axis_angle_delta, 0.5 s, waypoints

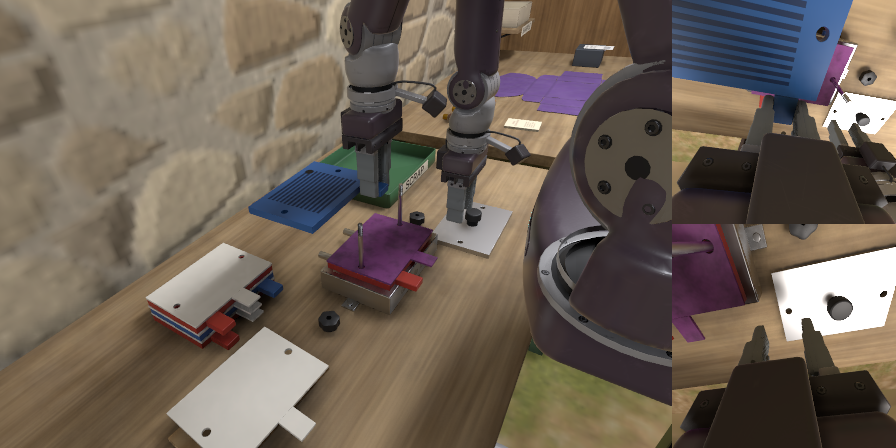R 300 -178 908, -1 0 -100, 1 -100 0, 41. L 392 -24 1012, -2 -1 -100, 0 -100 1, 25. Base. Camera 109 478 1324, 49 -67 -56, -83 -55 -6

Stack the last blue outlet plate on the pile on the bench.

right position: 1.0 11.1 -0.3; rotation: 0.35 -0.94 0.05 0.4
left position: 8.5 9.0 -0.4; rotation: 0.56 -0.82 0.02 0.7; gripper: 0.1
base: 0.0 0.0 0.0
